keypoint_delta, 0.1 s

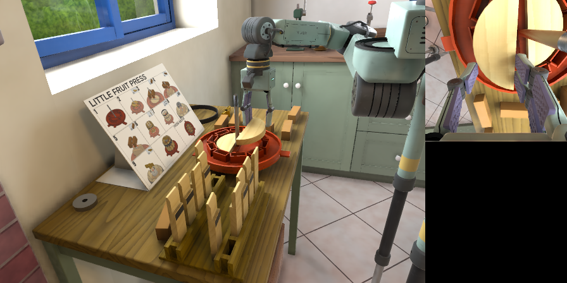R 108 357 821, -2 100 -6, -87 2 49, 52. Base. Camera 1259, -3 46 89, 100 7 0

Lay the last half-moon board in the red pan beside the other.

R490508499493501509502499486 B500500500
